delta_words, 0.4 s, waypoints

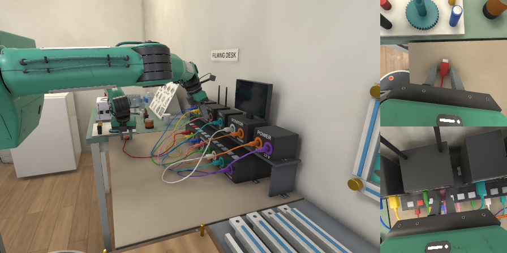R 70 244 965, 39 91 15, 35 0 -94, 12. L -321 385 1065, -6 91 42, 99 0 14, 34. Camera 400, 0 29 96, 100 -1 0

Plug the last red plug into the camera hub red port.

R right 13 away 4 tipaway 0 close 12 L right 1 down 2 tipaway 0
